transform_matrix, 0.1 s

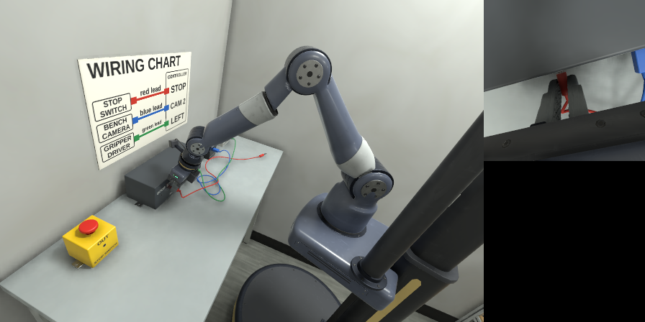R 544 305 54, 31 11 -94, 32 -95 0, 12. Base. Camera 62 679 576, 46 -72 -53, -76 -62 18
matrix: 0.892 0.325 0.313 0.544 0.306 -0.946 0.109 0.305 0.331 -0.001 -0.943 0.054; gripper: 0.012
base: 0.000 0.000 0.000

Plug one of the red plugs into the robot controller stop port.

matrix: 0.889 0.323 0.324 0.553 0.303 -0.947 0.112 0.308 0.343 -0.002 -0.939 0.054; gripper: 0.000
